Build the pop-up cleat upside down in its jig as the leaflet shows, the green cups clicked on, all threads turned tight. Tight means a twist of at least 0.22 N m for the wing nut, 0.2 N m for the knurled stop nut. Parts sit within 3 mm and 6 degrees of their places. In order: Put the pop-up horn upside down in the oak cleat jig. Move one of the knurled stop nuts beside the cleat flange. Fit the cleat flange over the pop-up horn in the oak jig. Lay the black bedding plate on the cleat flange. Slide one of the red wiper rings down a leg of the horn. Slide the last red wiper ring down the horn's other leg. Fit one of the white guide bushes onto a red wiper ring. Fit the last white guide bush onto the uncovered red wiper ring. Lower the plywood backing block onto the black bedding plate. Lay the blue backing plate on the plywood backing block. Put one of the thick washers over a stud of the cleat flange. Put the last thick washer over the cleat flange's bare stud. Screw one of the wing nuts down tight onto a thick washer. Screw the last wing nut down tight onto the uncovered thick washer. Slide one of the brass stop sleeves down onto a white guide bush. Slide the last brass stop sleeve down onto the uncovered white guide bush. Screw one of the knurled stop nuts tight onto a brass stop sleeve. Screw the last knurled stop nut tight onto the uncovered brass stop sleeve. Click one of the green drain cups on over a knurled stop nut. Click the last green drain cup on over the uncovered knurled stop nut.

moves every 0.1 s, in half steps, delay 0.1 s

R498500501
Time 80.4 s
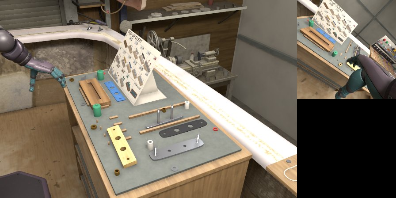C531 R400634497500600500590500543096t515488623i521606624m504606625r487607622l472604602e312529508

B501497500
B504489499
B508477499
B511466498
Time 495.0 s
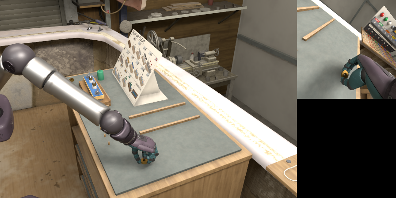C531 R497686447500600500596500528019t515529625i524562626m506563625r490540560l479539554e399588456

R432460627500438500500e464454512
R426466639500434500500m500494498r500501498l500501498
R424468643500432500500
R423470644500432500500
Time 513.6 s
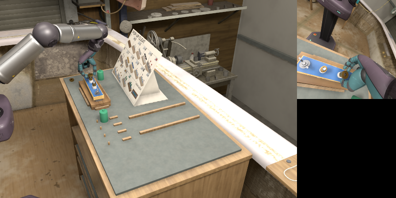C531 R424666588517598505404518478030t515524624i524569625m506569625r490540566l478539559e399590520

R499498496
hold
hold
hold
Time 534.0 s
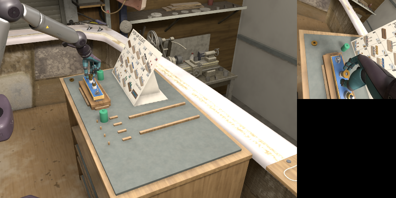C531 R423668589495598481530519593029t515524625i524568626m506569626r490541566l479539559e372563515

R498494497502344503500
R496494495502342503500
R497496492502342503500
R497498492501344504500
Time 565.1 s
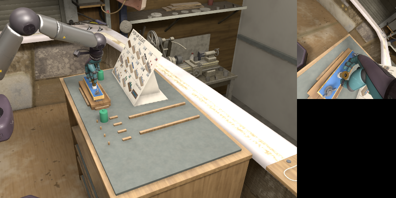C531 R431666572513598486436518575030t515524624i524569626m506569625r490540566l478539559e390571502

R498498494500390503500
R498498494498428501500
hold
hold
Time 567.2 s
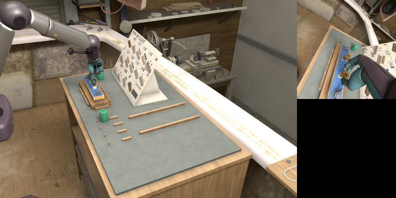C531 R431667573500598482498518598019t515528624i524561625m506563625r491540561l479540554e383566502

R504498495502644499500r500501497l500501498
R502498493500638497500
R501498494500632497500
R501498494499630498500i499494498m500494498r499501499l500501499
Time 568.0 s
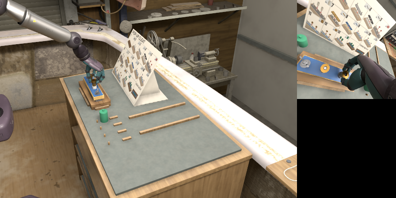C531 R432667572482598499598518510019t515528624i524562625m506564625r490542557l478542551e352561526

R496498491496648498500
R494498492497650500500
R492498493497650500500
R494498495497648500500
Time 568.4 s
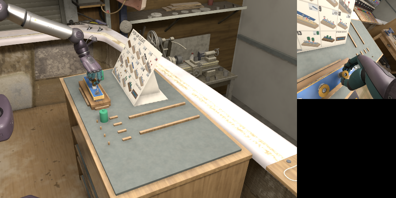C531 R432667572485598510581518444019t515528624i524562625m506563625r490542556l478542551e344571544

R492498496498648501500
R492498496500648500500
R493498498500638500500
R493500498498618501500t500510497m500495498
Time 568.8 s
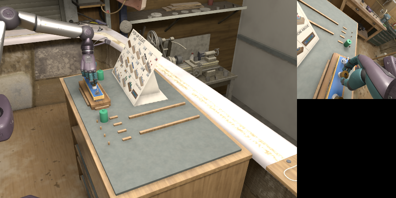C531 R431667572499598518506518402019t515528624i524562625m506563625r490542556l478542551e349583555

R494498499500586503500
R496498498500552503500
R496498498
hold
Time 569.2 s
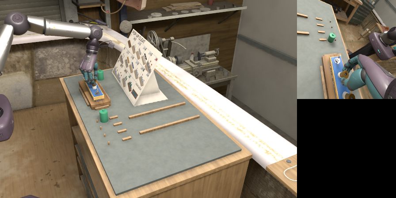C531 R431667572506599516463517409019t515528624i524562625m507564625r490542556l478542551e356589557

hold
hold
R499498498502496499500t500508499i499495499m500496499
R499498498502490499500t500503499i499498499m500498499
R499498498502480499500t500499500i500501500m500501500
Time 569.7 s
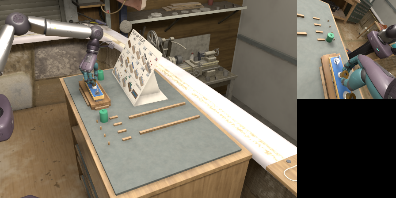C531 R431667572507599515459517410020t515528624i524562625m507564625r490542556l478542551e357590557

R499498498500468500500t500497500i500503500m500503500
R499498498500446500500t500497500i500503500m500504500
R500498497500422500500t500497500i500502500
R502498496500392500500t500499500
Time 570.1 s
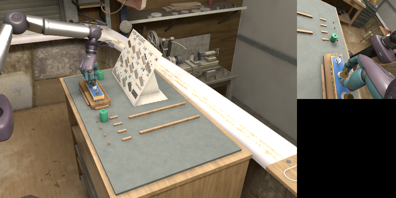C531 R431667572504599516472517405025t515525624i524565625m507567625r490542556l478542551e355588557

R505498496500368500500t500501500i500503500r500500501l500500501
R503498498500354500500t500501500e442434456
R504498499500348500500r500499502
R503498500500344497500r500498503l500500503
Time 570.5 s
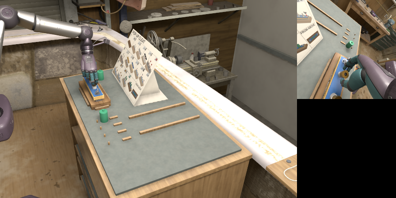C531 R431667572493598516534518408028t515525624i524568625m507568625r490542557l478542552e347580553

R501498502500344497500r500497504l501498505
R500498503500344497500m500501500r500499506l500499503
R500498503502344499500i499500500l500500502
R500498503502350499500r500501503l500500502
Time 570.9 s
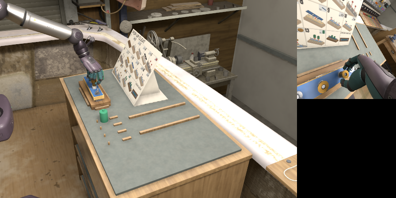C531 R431667572483598506591518463028t515525624i524568625m507568625r490539562l478540556e345568540

R498496501503356498500r500500502
R497494502502362496500
R497494502503366498500r500500501l500499501
R498494501503368498500
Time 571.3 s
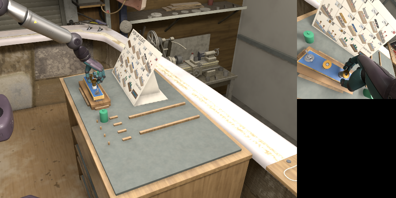C531 R431668572483598492590519540029t515525624i523569625m507569625r490540565l478540558e356560522

R497494500504366499500
R497494500504362499500l501500501
R497494500504356502500
R496494498504350502500e603552454
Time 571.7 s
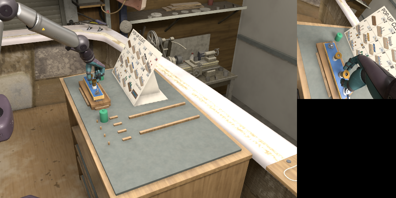C531 R431667572493598482541519589029t515525624i523569625m507569625r490540566l478539559e372561507

R496494498504346502500
R495496496504344502500
R495496494502344503500
R497498492501350502500
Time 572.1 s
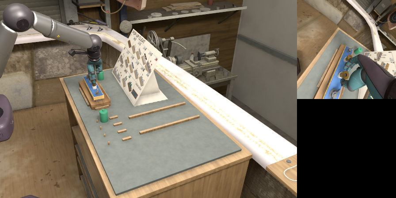C531 R431667573506598482472519594029t515525624i523568625m507569625r490540566l479540559e387569501

R498498491500372503500
R498498494500400503500
R498498494500436503500
hold
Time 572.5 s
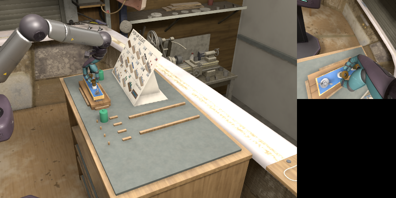C531 R431667572516598493411518542029t515525624i523568625m507569625r490540566l479540559e396579504

hold
hold
hold
Rt500501500i500499500m500499500
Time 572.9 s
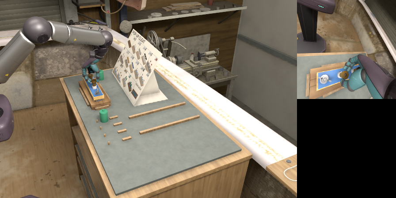C531 R431667572516599495406517529029t515525624i523568625m507569625r490540566l479540559e398581506

R499500498500502500500t500505500i500495500m500495500
hold
R499500498500506500500t500499500i500495500m500495500
R499498498500512500500t500499500i500495500m500495500
R499498498500532500500i500494500m500495500
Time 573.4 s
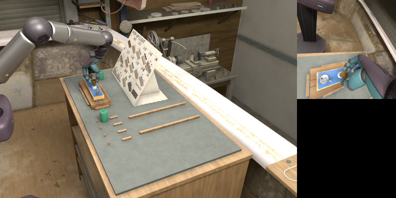C531 R431667572516599495406517530023t515526625i523564626m507564625r490540566l479540559e398581506

R502498499500554500500t500504499i500499499m499500499
R502498499499588498500t501509498i500498498m499498498r500500498l500500499
R503498500500616497500t501513497i499497498m499496498r500500497l500500497
R503498500502636499500i499495498m500494498r500500497
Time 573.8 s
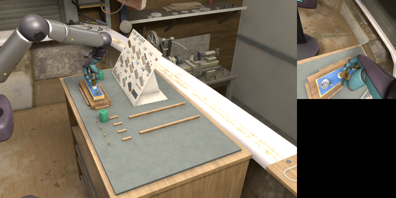C531 R431667572514598489420517558020t515527624i524562625m506563625r490540565l479540559e396578504

R503498500502644499500r500500497l501500498
R504498499502646499500r500500497l501501498
R504498499500648500500i499495499r500500497l501501498
R505498496502648499500r500500497l500500498
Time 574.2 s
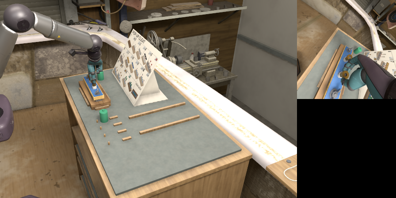C531 R431667572503598482483518597019t515528624i524561625m506563625r490540561l479540555e386568501

R504498495502648499500r500500497l500500498
R504498495502642499500
R502498493502636499500t502510498r500501498l500501498
R502498493500634497500
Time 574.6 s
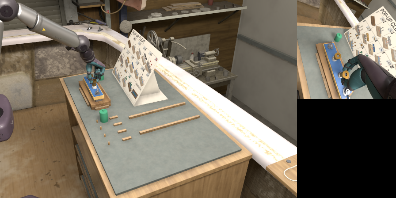C531 R431667572489598485557518580019t515528624i524562625m506564625r490540558l479540553e370561508

R501498492499632498500e391508615
R500498493499636498500m499493498r499501499l500501499
R498498491499640498500
R498498491496644498500
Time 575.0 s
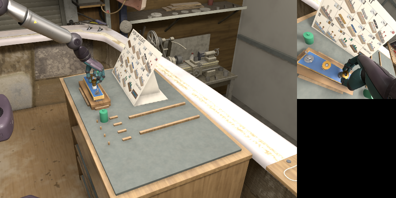C531 R432667572482598497596518522019t515528624i524562625m506563625r490541557l478542551e355560524

R497498492496648498500i499494498r500502499
R497498492496648498500
R494498492497650500500
R492498493497648500500
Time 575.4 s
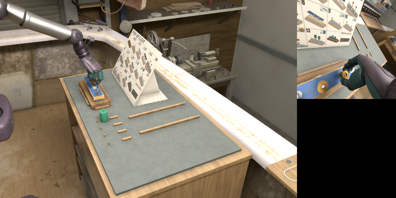C531 R432667572485598510583518447019t516528624i524562625m506563625r490543556l478542551e344569542

R492498496498648501500
R492498496498648501500
R492498496500648500500
R493498498498636501500
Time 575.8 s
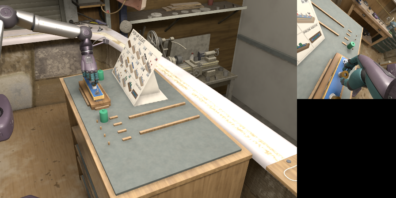C531 R431667572497598517519518403019t516528624i524562625m506563625r490543556l478542551e347581554

R493498498498616501500
R494498499498584501500t499510497
hold
hold
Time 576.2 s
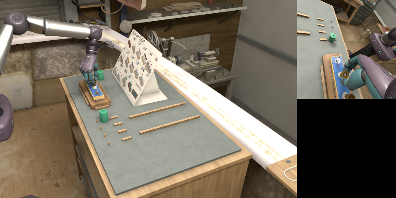C531 R431667572507599515461517410019t515528624i524562625m506563625r490543556l478542551e356589557

hold
hold
hold
R499498498503496500500t500508498i499496499m500495498
R499498498503490500500t500503500i500499500m500498500
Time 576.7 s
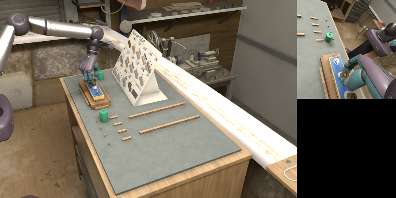C531 R431667572508599515456517412019t515528624i524561625m506563625r490543556l478542551e358590557

R499498498502480499500t500499500i500501500m500501500
R499498498500468500500t500497500i500503500m500503500
R500498497500446500500t500496500i500504500m500504500
R502498496500422500500m500503500
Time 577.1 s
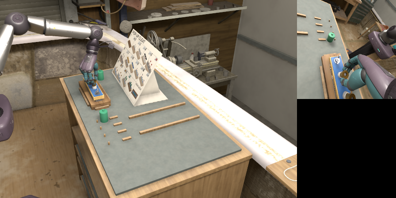C531 R431667572507599516461517410022t515526624i524563625m506564626r490543556l478542551e356589557

R504498495500392500500t500500499
R503498498500370500500t500501500i500502500m500502500r500499502l500500502
R503498498500354500500r500498506l501498505
R503498500500346500500r500499504l501497504
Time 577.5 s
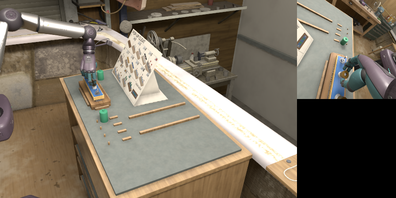C531 R431667572497598517511518402028t515524624i524567625m506568626r490543556l478542551e350584555

R503498500500344497500r500497504l500498504
R501498502500342497500i499501500r500498504l500500503
R500498503500344497500
R498498501500344497500l500500502
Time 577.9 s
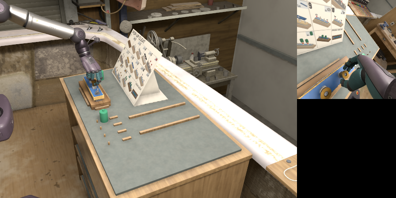C531 R431667572486598512573518434029t515525624i524568625m506569626r490540562l478539556e344572544

R497498502502350499500r500501502
R498496501502356499500
R500496503503362498500l501500501
R498494501503366498500
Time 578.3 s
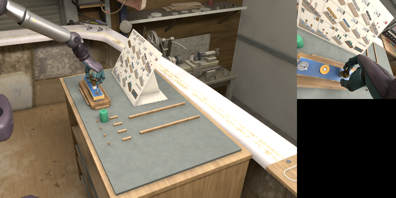C531 R431668572481598497598519510029t515525624i523569625m506569626r490540565l478539559e352562527

R498494501503368498500
R497492500503366498500e601512405
R497494500504360499500e604526418
R497494500504354502500
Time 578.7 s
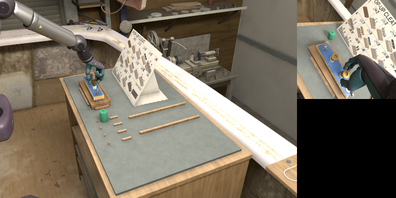C531 R431668572490598484559519578029t515525624i523569625m506569626r490540566l479540560e367560511

R497494500504348502500
R496494498504346502500
R495496496502344503500
R495498494502344503500
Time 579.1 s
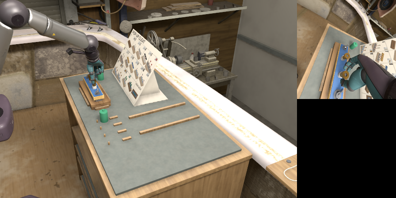C531 R431667572502598481495519598029t515525624i523569625m506569626r490540566l479540560e383566502

R497498492502350503500
R498498491502370503500
R498498494500398503500
R498498494498436501500
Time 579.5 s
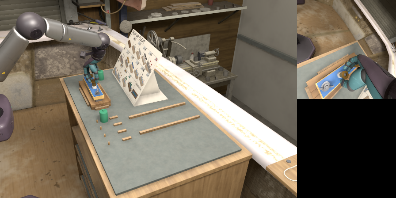C531 R431667572515598491419518555030t515524624i523569625m506569626r490540566l479540560e395577503

hold
hold
hold
R499500498
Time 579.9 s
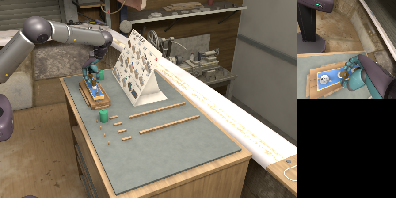C531 R431667572517598495407518531030t515524624i523569625m506569626r490540566l479540560e398580505

hold
Rt500505500i500495500m501494499
hold
R499498498500502500500t500502500i500495500m500494500
R498498497500506500500t500499500i500495500m500495500
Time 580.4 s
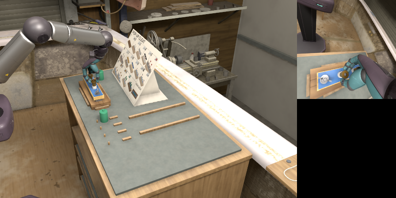C531 R431667572517598494406518531023t515527625i523565626m507565625r490540566l479540560e398581506

R499498498500514500500i500494500m500501500
R499498498500534500500t500505499i500499499m500499499
R502498499502558499500t501510498i500499499m500497499r500500499l500500499
R500498500502590499500t501511498i499498499m500495499r500500497l500500497
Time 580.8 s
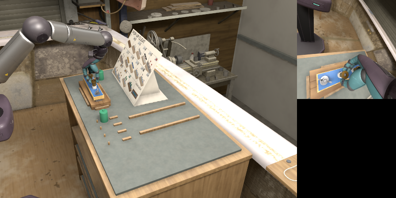C531 R431667572516598493409517537022t515526625i524562626m507564625r490540566l479540560e397580505

R501498502502618499500t501509498i499497499m499495498
R501498502500636500500i499496499r500500497l501500497
R503498500500644500500t501509498m500494498r500500497
R504498499502646499500m500495498r500500497l501501498
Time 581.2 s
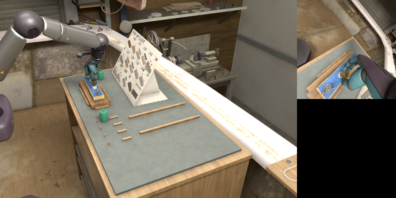C531 R431667572511598485442518579020t515528624i523562625m506563625r490540563l479540556e391573501

R503498498502648499500t501510498r500500497l500500498
R505498496502648499500t502511497i500496499m500494498r500500497l500500498
R504498495502646499500t502512497i499495499m500493498l500500498
R504498495502642499500i499495498r500501498l500501498
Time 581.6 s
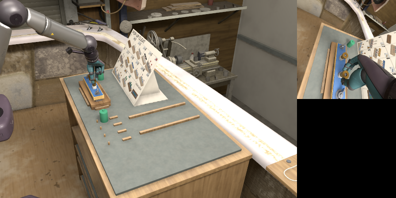C531 R431667572497598482516518597020t514528624i524562625m506564625r490540559l479540554e378563503

R501498494502636499500
R501498494500632497500m499492497l500501499
R501498494499628498500r499501499l500501499e393512611
R500498493499632498500
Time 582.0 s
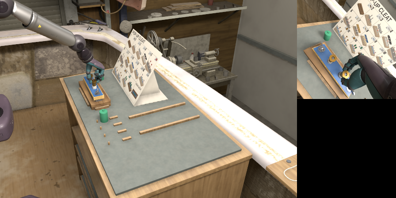C531 R431667572485598490578518560019t515529624i524562625m507564626r491541557l479541552e362559515

R500498493499636498500
R498496491496642498500r500502499
R497496492496646498500
R497496492496648498500
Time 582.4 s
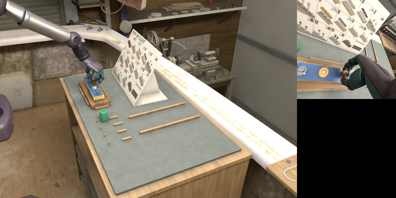C531 R431667572481598502598519493019t515529624i524563625m506563625r490542556l478542551e348564533

R495498494496648498500
R495498494497648500500
R494498495499648498500
R492498496500648500500
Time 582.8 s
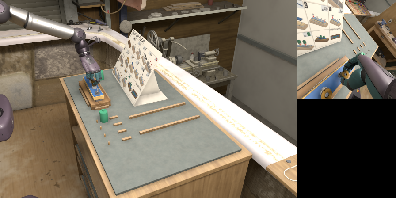C531 R431667572487598512570518431019t516528624i524563625m506563625r490543556l478542551e344576549

R492498496500648500500
R493498498498636501500
R493498498500616503500
R493498498500582503500
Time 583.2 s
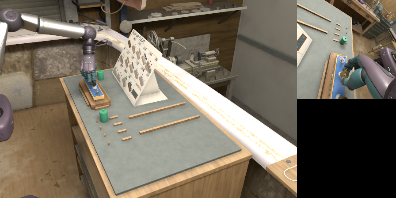C531 R431667572502598517490518402019t516528624i524563625m506563625r490543556l478542551e352587556

R496498498501548502500
R498498497500522500500
hold
hold
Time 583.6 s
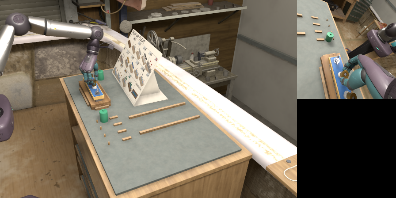C531 R431667572508599515456517412019t516528624i524563625m506563625r490543556l478542551e358590557

hold
hold
R498498497500496500500t500506499i500497500m500497499
R498498497500490500500t501500500i500500501m500499500
R498498497500482500500t500498500i500502500m500502500
